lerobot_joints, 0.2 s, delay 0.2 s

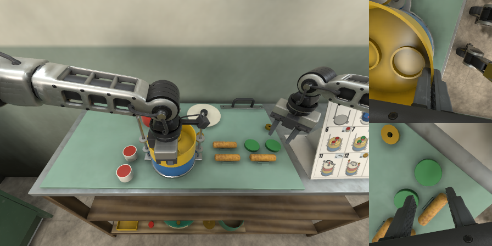R joints 78 58 -91 91 -97 79 -106, 469 -325 95, 0 0 -100, -64 -76 0, 45. L joints 90 23 -103 111 -95 77 -2, 361 39 121, 1 0 -100, -100 0 -1, 3. Torso joints 464. Base. Head 0 46. Camera 121 0 518, 69 0 -72, 0 -100 0
{"right_j1.pos": 78.0, "right_j2.pos": 57.8, "right_j3.pos": -90.9, "right_j4.pos": 90.6, "right_j5.pos": -96.9, "right_j6.pos": 78.9, "right_j7.pos": -106.3, "right_grip.pos": 41, "left_j1.pos": 90.1, "left_j2.pos": 22.8, "left_j3.pos": -103.3, "left_j4.pos": 110.7, "left_j5.pos": -95.2, "left_j6.pos": 77.3, "left_j7.pos": -1.6, "left_grip.pos": 3, "t1.pos": 464.4, "forward.pos": 0.0, "left.pos": 0.0, "turn_left.pos": 0.0, "pan.pos": -0.1, "tilt.pos": 46.0}

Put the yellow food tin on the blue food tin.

{"right_j1.pos": 78.0, "right_j2.pos": 57.8, "right_j3.pos": -90.9, "right_j4.pos": 90.6, "right_j5.pos": -96.9, "right_j6.pos": 78.9, "right_j7.pos": -106.3, "right_grip.pos": 41, "left_j1.pos": 90.0, "left_j2.pos": 22.8, "left_j3.pos": -103.3, "left_j4.pos": 110.7, "left_j5.pos": -95.2, "left_j6.pos": 77.4, "left_j7.pos": -1.6, "left_grip.pos": 39, "t1.pos": 464.4, "forward.pos": 0.0, "left.pos": 0.0, "turn_left.pos": 0.0, "pan.pos": -0.1, "tilt.pos": 46.0}
